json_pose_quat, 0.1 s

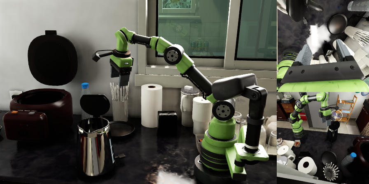R 401 -103 341, 15 -16 -98, 59 -78 22, 70. Camera 165 946 638, 14 -94 -31, -99 -15 0
{"arm": {"position": [0.401, -0.103, 0.341], "rotation": [0.100, 0.942, 0.317, 0.045], "gripper": 0.070}}

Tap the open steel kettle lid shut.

{"arm": {"position": [0.428, -0.115, 0.328], "rotation": [0.129, 0.897, 0.416, 0.076]}}
